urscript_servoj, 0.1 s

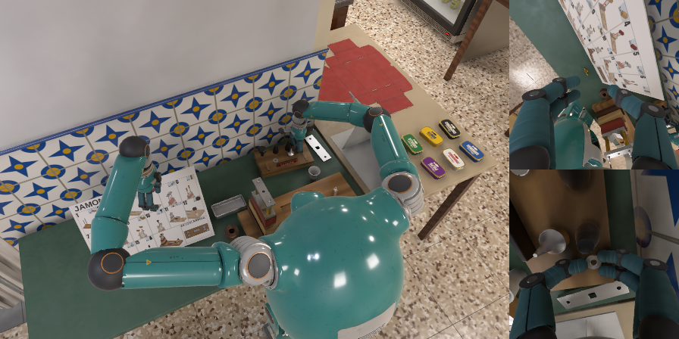R joints 81 45 -86 67 -89 69 -127, 560 -218 29, 1 0 -100, 97 -24 1, 13, tips 0 -17 129, 12 12 131, -12 13 131. L joints 141 102 -119 111 -67 93 -2, 356 401 343, 0 0 -100, 84 -54 0, 39, tips 0 28 145, 12 -28 146, -12 -28 146. Torso joints 482. Base. Camera -312 362 1336, 52 -23 -82, -41 -91 -1
servoj([1.4214, 0.7857, -1.5009, 1.1670, -1.5507, 1.2118, -2.2225]) # right
rq_move(229) # right
set_thumb([0.000, -0.017, 0.129]) # right
set_index([0.012, 0.012, 0.131]) # right
set_middle([-0.012, 0.013, 0.131]) # right
servoj([2.4616, 1.7799, -2.0802, 1.9374, -1.1654, 1.6276, -0.0424]) # left
rq_move(176) # left
set_thumb([0.000, 0.028, 0.145]) # left
set_index([0.012, -0.028, 0.146]) # left
set_middle([-0.012, -0.028, 0.146]) # left
set_torso([0.482])
set_base([0.000, 0.000, 0.0000])

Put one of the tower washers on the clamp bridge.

servoj([1.4212, 0.7854, -1.5011, 1.1667, -1.5512, 1.2110, -2.2225]) # right
rq_move(255) # right
set_thumb([0.000, -0.014, 0.128]) # right
set_index([0.012, 0.009, 0.129]) # right
set_middle([-0.012, 0.009, 0.129]) # right
set_index([0.012, -0.027, 0.146]) # left
set_middle([-0.012, -0.027, 0.146]) # left
